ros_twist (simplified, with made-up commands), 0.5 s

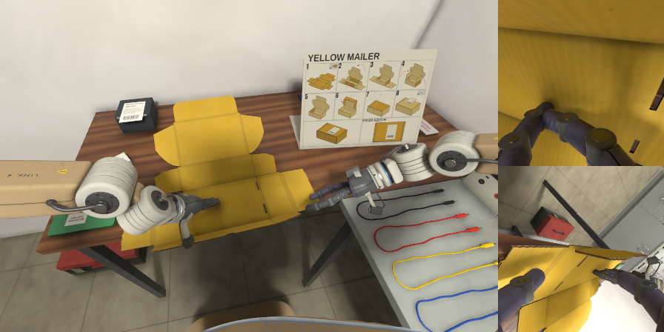R 353 -236 915, 8 82 -56, -63 48 61, 70, tips 0 -43 146, 0 43 146. L 416 48 869, 44 -33 -83, -3 92 -38, 0, tips 0 -28 136, 0 -36 156. Base. Camera 94 -17 1407, 63 -12 -76, -19 -98 0

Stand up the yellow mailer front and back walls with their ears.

right_twist: {linear: {x: 0.083, y: 0.009, z: -0.036}, angular: {x: -0.22, y: -0.77, z: 0.78}}
right_gripper: {position: 0.070}
right_thumb: {thumb_x: 0.000, thumb_y: 0.000, thumb_z: 0.000}
right_index: {index_x: 0.000, index_y: 0.000, index_z: 0.000}
left_twist: {linear: {x: 0.000, y: 0.000, z: 0.000}, angular: {x: 0.00, y: 0.00, z: 0.00}}
left_gripper: {position: 0.000}
left_thumb: {thumb_x: 0.000, thumb_y: 0.000, thumb_z: 0.000}
left_index: {index_x: 0.000, index_y: 0.000, index_z: 0.000}
cmd_vel: {linear: {x: 0.000, y: 0.000}, angular: {z: 0.000}}
